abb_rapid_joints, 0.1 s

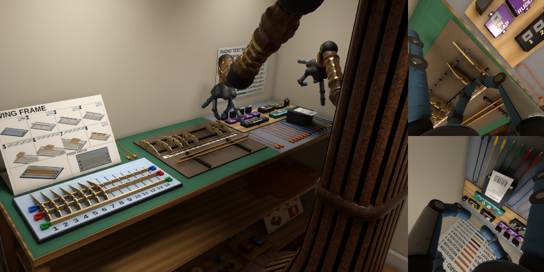R joints 45 -2 -3 125 0 -83 -110, 518 -624 1007, 49 -42 -77, 42 88 -22, 37, tips 0 -29 163, 146 0 157, 0 28 163, -146 0 158. L joints -21 42 -25 51 16 -91 129, 709 -144 852, -1 2 -100, -1 -100 -2, 11, tips 0 15 179, 144 0 159, 0 -15 179, -146 0 158. Torso joints 504. Base. Camera -478 1077 1483, 67 -62 -40, -66 -75 5
T_ROB_R: MoveAbsJ [44.9,-1.7,-3.5,125.1,0.2,-83.1,-110.2], vmax, fine, tool0;
T_ROB_R: g_MoveTo 37.1;
T_ROB_R: Set_thumb [0.0,-28.7,163.2];
T_ROB_R: Set_index [146.1,-0.1,157.3];
T_ROB_R: Set_middle [0.1,28.0,163.2];
T_ROB_R: Set_ring [-145.8,-0.1,157.6];
T_ROB_L: MoveAbsJ [-20.8,42.2,-24.6,50.7,15.8,-90.8,129.3], vmax, fine, tool0;
T_ROB_L: g_MoveTo 10.8;
T_ROB_L: Set_thumb [0.0,15.3,179.0];
T_ROB_L: Set_index [144.3,0.0,159.2];
T_ROB_L: Set_middle [0.2,-15.2,178.6];
T_ROB_L: Set_ring [-145.8,0.2,157.7];
Set_torso [504.3];
Set_base [0.0,0.0,0.0];

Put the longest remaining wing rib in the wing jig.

T_ROB_R: MoveAbsJ [44.9,-1.7,-3.5,125.2,0.3,-83.2,-110.2], vmax, fine, tool0;
T_ROB_R: g_MoveTo 37.2;
T_ROB_R: Set_index [146.3,-0.1,157.0];
T_ROB_R: Set_middle [0.2,28.1,163.2];
T_ROB_R: Set_ring [-145.8,-0.1,157.7];
T_ROB_L: MoveAbsJ [-23.2,44.9,-23.9,43.7,16.4,-86.1,129.4], vmax, fine, tool0;
T_ROB_L: g_MoveTo 10.7;
T_ROB_L: Set_index [146.1,0.0,157.3];
T_ROB_L: Set_middle [0.2,-14.4,178.2];
T_ROB_L: Set_ring [-145.7,0.2,157.8];
